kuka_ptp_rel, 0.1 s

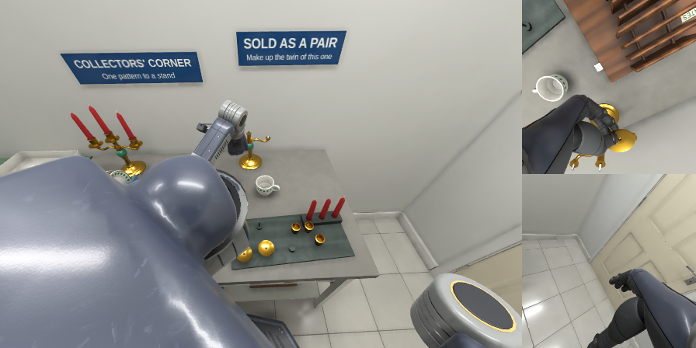R joints -26 72 86 123 -39 -103 -86, 399 -338 192, 0 0 -100, 100 0 0, 96, tips 15 -12 123, 21 106 124, 4 106 125, -13 107 122, -28 104 102. L joints -87 -55 121 91 33 -95 -139, 346 663 189, 36 82 -44, 15 42 90, 0, tips 15 -40 124, 24 -53 125, 6 -53 125, -10 -43 56, -22 -42 50. Torso joints 621. Base. Head 55 46. Camera 79 68 664, 39 57 -72, 82 -57 0

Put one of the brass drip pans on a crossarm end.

R: PTP_REL {A1 0.16, A2 0.15, A3 -0.30, A4 0.04, A5 -0.25, A6 -0.25, A7 -0.01}
L: PTP_REL {A1 -1.44, A2 -1.28, A3 0.38, A4 -2.94, A5 0.58, A6 1.43, A7 -0.54}
L: GRIP(0.1)
SET_torso({t1 -1.5})
